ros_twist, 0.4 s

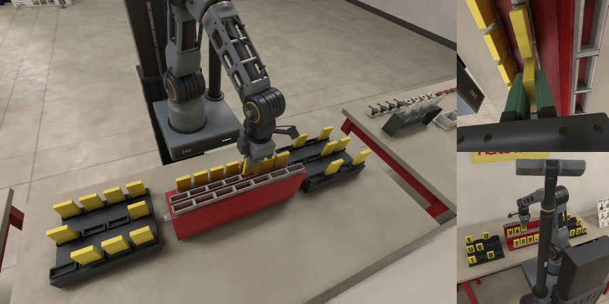R 414 82 169, 0 0 -100, 100 -4 0, 11. Base. Camera 730 -173 658, -57 32 -76, 42 91 6

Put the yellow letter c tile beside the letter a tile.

twist: {linear: {x: -0.003, y: 0.000, z: -0.031}, angular: {x: 0.00, y: 0.00, z: 0.00}}
gripper: {position: 0.000}
cmd_vel: {linear: {x: 0.000, y: 0.000}, angular: {z: 0.000}}
